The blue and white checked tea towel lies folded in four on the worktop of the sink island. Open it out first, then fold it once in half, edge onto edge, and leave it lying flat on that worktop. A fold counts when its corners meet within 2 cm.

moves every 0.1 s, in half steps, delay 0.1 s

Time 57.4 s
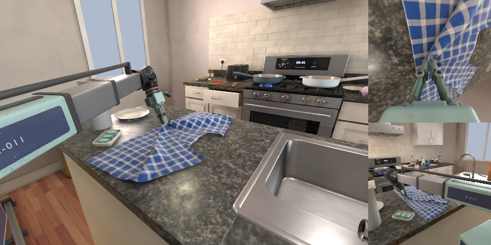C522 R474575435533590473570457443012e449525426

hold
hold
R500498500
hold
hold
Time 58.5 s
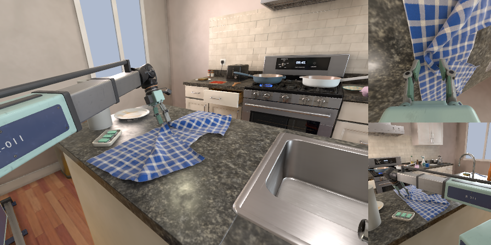C522 R474571435533591474570458443045e448520426

R565476485514538505500
R578490478516544505500
R586496474518546505500
R588496474518546505500
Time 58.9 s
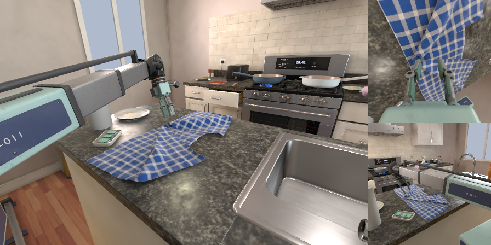C522 R482563434526593474559464428038e459513425

R588496474518544505500
R588496474516544505500
R588498474516544505500
R588498474516546503500
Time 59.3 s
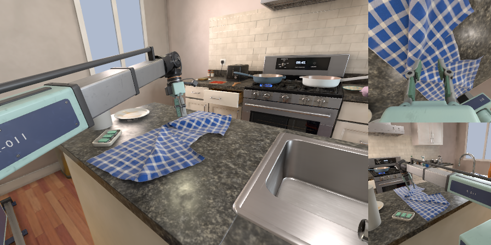C522 R497562429516596479538474411038e477511419

R588498474516546503500
R588498474518546503500
R588496474518544505500
R588496472518544505500
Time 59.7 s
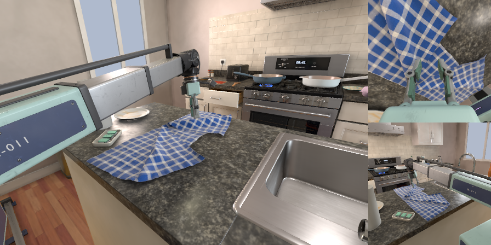C522 R512562425509598484514483402038e494510413

R588496474516544505500
R588498474516546505500
R588498476516546505500
R584496476516544503500
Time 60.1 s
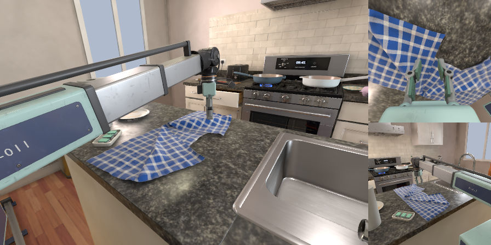C522 R525561421503600492491492401038e510509405

R559498482512530503500
R531498490
hold
hold
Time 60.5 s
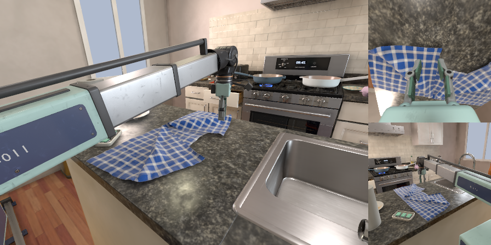C522 R538561417500600500468500405038e522508399

hold
R472526494500514500505
R449552488500526500500
R447576488500524500500
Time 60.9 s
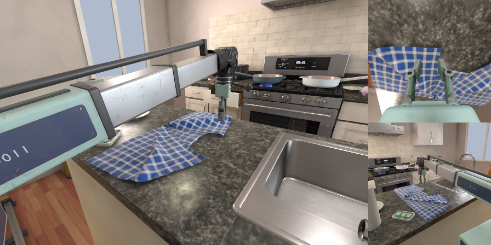C522 R536563417500600500464500407038e521509398

R467582492
R488572497
R498554500
R500530500
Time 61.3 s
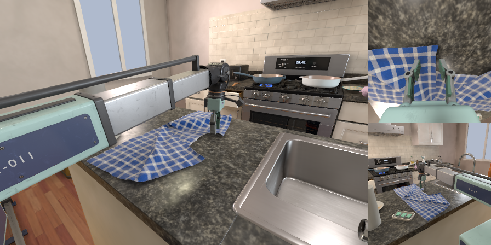C522 R531576415500600500457500410043e515520396

R500514500500500500489
R502502504
R503500508500500500478
R507500513
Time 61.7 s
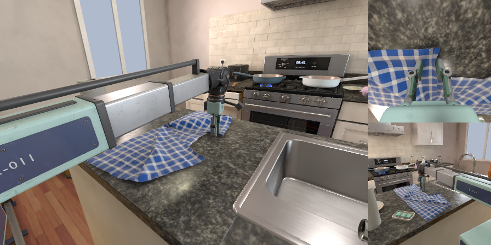C522 R531578416500600500457500410029e515523397

R507500515500500500490
R507502515
R507502515500500500494
R507502515500500500494
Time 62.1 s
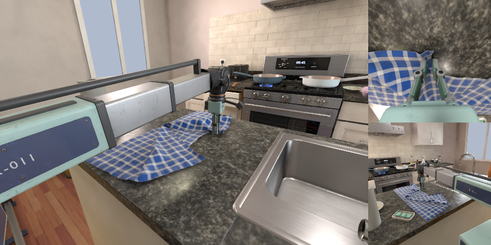C522 R532578418500600500457500410009e516523399

R507502515
R505502510500500500495
R504498506
R502482504
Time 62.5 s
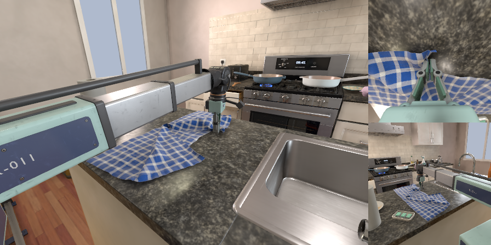C522 R533578420500600500457500410002e517523401

R500464504
R498448504
R498446502
R500460502
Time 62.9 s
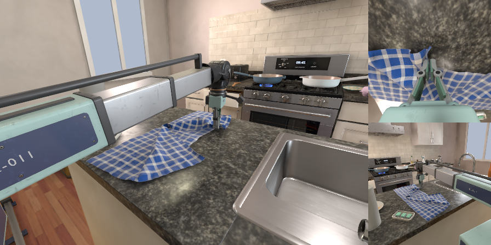C522 R533572421500600500457500410002e517519401

hold
hold
hold
hold
R495468520498492500500
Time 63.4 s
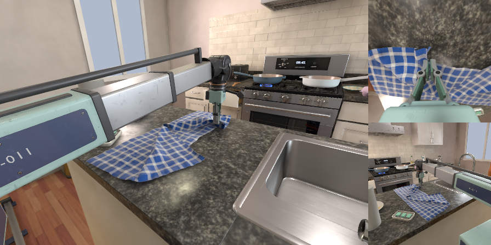C522 R533568421500600500457500410002e517515402

R489436541494484498500
R484416557490474497500
R481418563488464497500
R481430565488460497500
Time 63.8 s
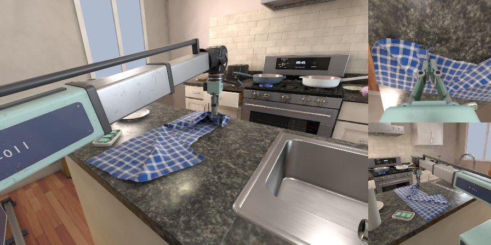C522 R531558427501600497466497406002e516507408

R479438571488456497500
R478448575486456497500
R478456581486456497500
R478464587486458497500
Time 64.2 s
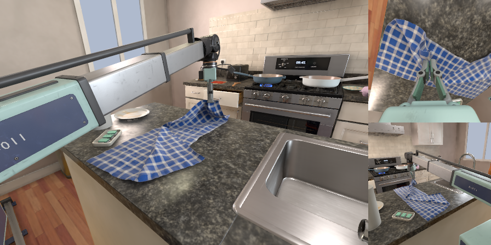C522 R528548439504599490491490401002e512498423

R475474588486458497500
R473484590486456497500
R473494590486456497500
R473504590488456497500
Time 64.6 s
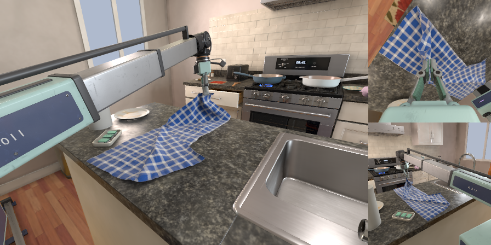C522 R524544454509598484515482403002e507493440

R475514588488456497500
R476524586488456497500
R476534582486456497500
R476544578486456497500
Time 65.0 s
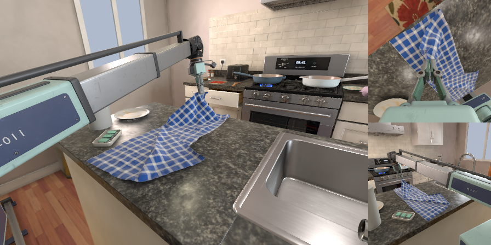C522 R520546469516597480539475411002e501495457

R479552573486458497500
R481560565488458497500
R484568557488458497500
R484582551488458497500
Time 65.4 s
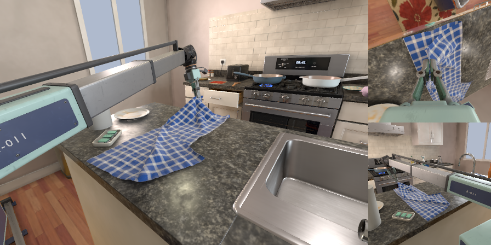C522 R516555481523595477559468426002e494503471

R487592545490462497500
R490596533492474497500
R494584522496486498540
R497552510498496500540
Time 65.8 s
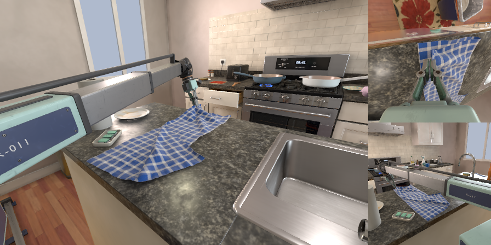C522 R514571489529593476572463441002e489518478

R498518504500498500540
R500498500500500500533
hold
R500498500
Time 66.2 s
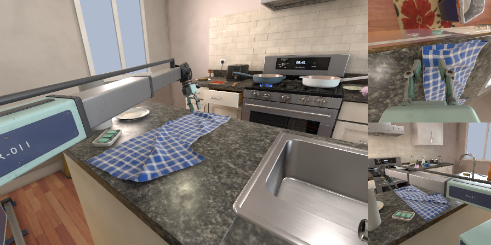C522 R514574489530593476572462442045e488523480

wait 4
R490464503
R482432499502498502495
R480426466502488504500
R484448425501476508500
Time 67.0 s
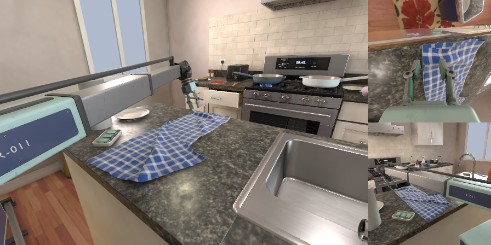C522 R513570490529593476573462442044e487519480

R490478391501470512500
R491492377501466512500
R493498375501466512500
R493500373501466512500
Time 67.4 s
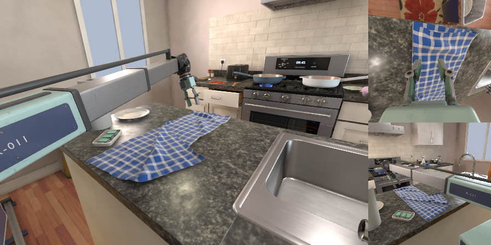C522 R511563478528594481581467452040e485512462

R493500375501466512500
R491500375501466512500
R493500373501466512500
R493500373501466512500
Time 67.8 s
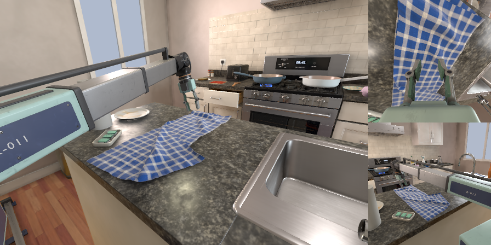C522 R509563454524596488592474471040e485512438

R493500373501466512500
R493500373499466512500
R491502373499466512500
R491502373499466512500
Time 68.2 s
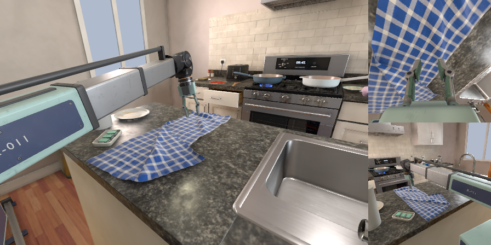C522 R508563432519598493598481491040e485511414

R491502373501466514500
R493500373501466514500
R493500373501466512500
R491500375501466512500
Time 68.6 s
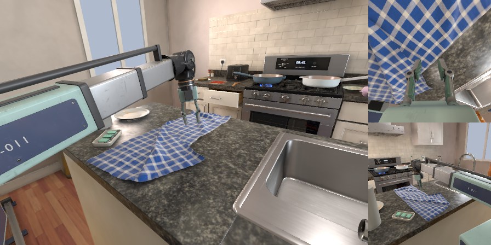C522 R506564410512599497599488511040e486511392

R491500375501466512500
R493500373499466512500
R493500373499466512500
R493500379499468512500
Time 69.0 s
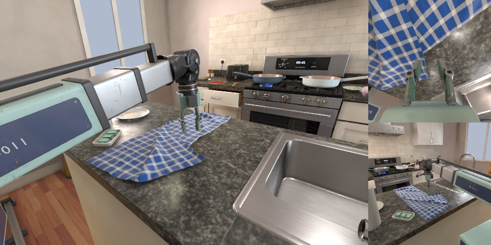C522 R505563389505600499595495530040e486511370

R494500415501478508500
R497500456500488504500
hold
hold
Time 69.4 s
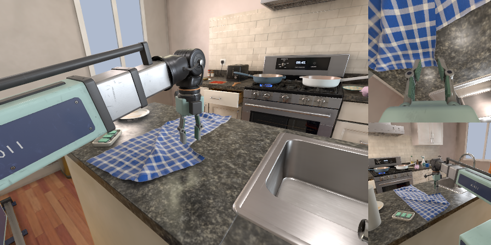C522 R504563373500600501590500544040e487512355

hold
R502526498500494500500
R506552496500490500500
R508568495500486500500
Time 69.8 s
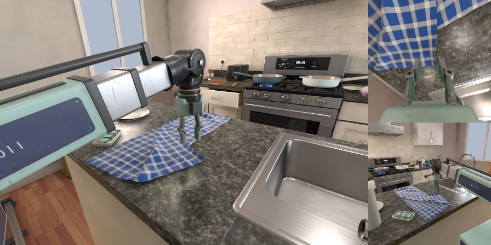C522 R504564373500600500590500544040e487512355

R508568495500488500500
R504556494500490500500
R502542496
R500524498
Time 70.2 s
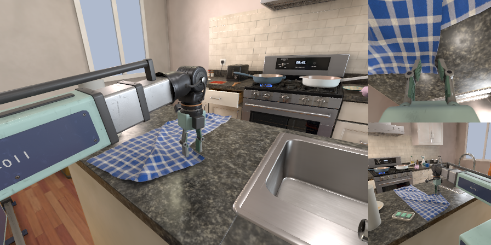C522 R505575372500600500586500551040e488522354

R500510500500500500490
R496502498
R492500495500500500490
R490500493500500500490
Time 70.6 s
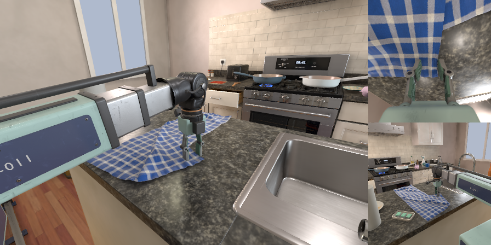C522 R505578371500600500585500552033e488524354

R488500493500500500490
R486502493500500500490
R486502493500500500490
R487502491500500500494
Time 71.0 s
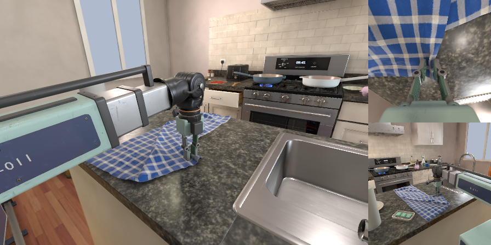C522 R503578370500600500585500552013e486524353

R489502491500500500495
hold
R494498498
R496482500
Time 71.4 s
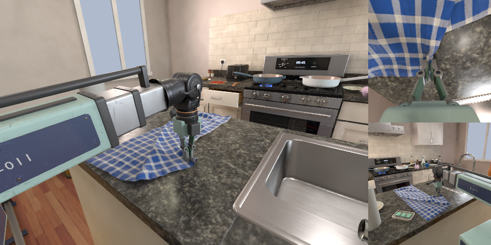C522 R501578369500600500585500552003e484524351

R496464500
R496448500
R496446500
R498460500
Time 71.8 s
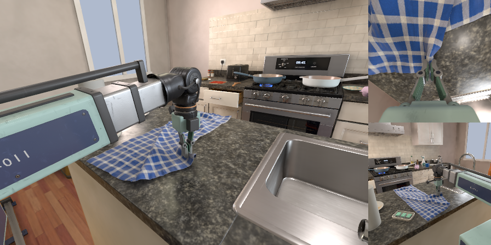C522 R500573369500600500585500552003e483520351

hold
hold
hold
hold
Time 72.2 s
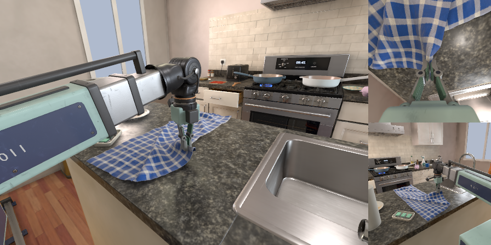C522 R500568369500600500585500552003e483516351

R476468502500508496500
R452436504500518494500
R431416505501528490500
R426418503499536488500
R419430504499542486500
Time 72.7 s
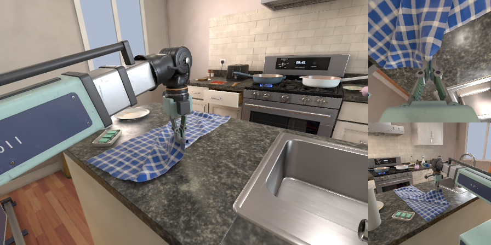C522 R494560369503600500589498545003e476509351

R411438505499544486500
R403450505499544486500
R399458507499544486500
R393470506499544486500
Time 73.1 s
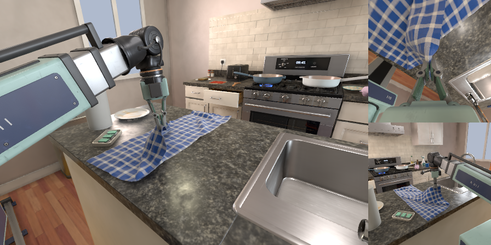C522 R479549370511599498597490522003e460501352

R391480506499544486500
R389494506499542486500
R391506506501544486500
R393518506503544486500
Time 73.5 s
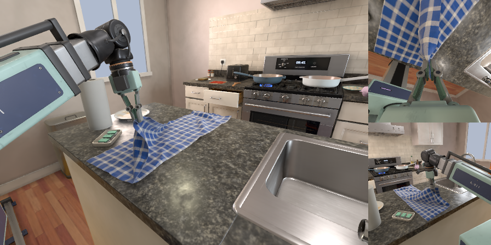C522 R461545372519598493598481497003e441499354

R397528506503544486500
R403540505503544486500
R409548505501544486500
R417558506501544488500
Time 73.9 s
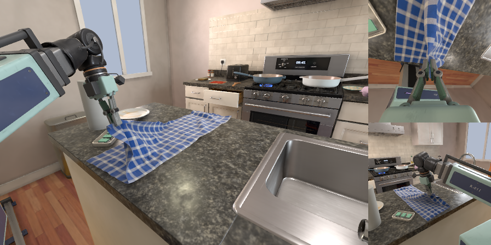C522 R443549373525596489592473472003e424503356

R425568507499544488500
R437582505499542488500
R446594504497538490500
R462594503496526494500
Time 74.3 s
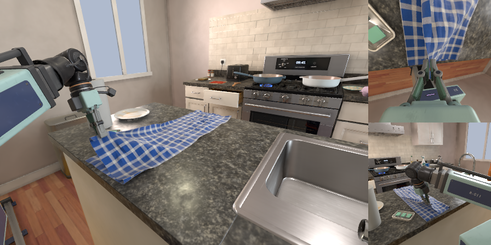C522 R430560374529594481580465450003e412513361

R474584502498514498540
R488550501500504500540
R494518500502500500540
hold
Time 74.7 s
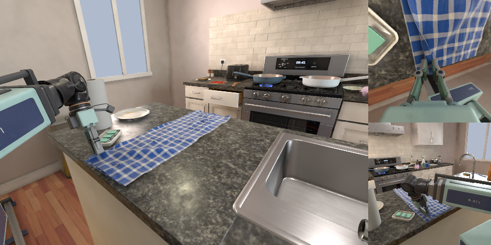C522 R425574374530592476572462442021e407525363

R500496500
R500498500500500502500
hold
hold
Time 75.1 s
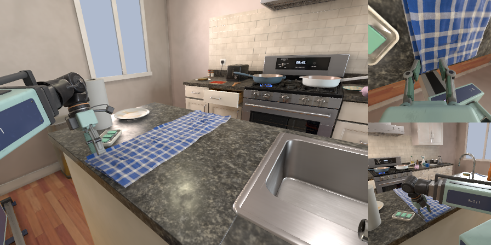C522 R425574374530593477572463442045e407525363

hold
hold
hold
R494464506502500498500
R491430511504500500506
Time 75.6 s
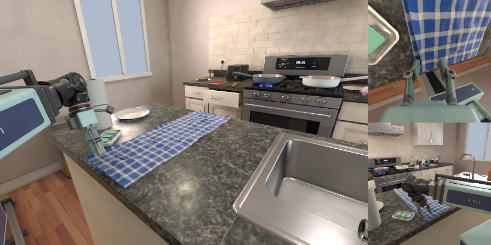C522 R425574374529593477573463442045e408525363

R505410516509500509500
R527412516513500519500
R549420516520500530500
R563426515524500534500
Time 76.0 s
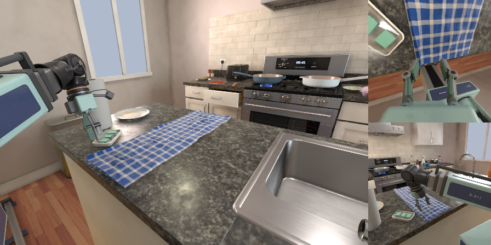C522 R426560377523596482575471440051e410514363

R571428513527500536500
R569432513528500534500
R550452508520500524500
R526474504
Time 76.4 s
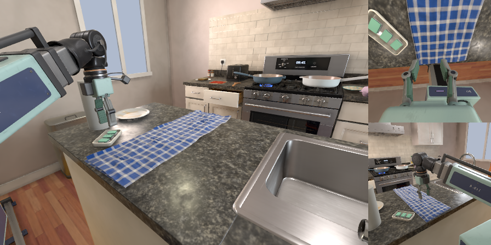C522 R436549379505600496578493438051e428501359

hold
hold
hold
hold
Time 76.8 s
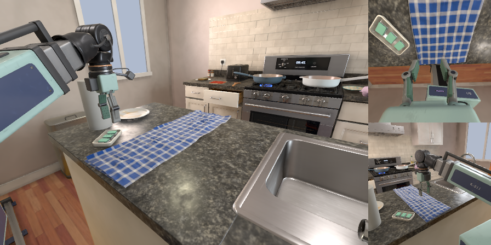C522 R439546379500600500578500438051e433499357

hold
hold
hold
hold
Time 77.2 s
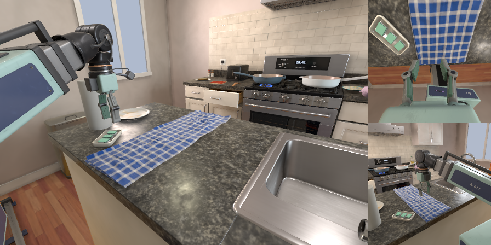C522 R439546379500600500578500438051e433499357

hold
hold
hold
hold
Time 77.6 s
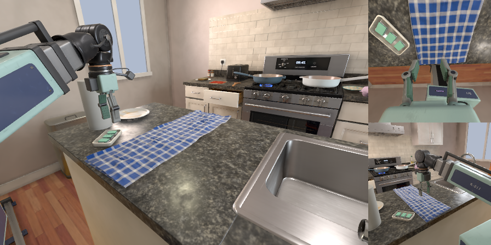C522 R439546379500600500578500438051e433499357

done
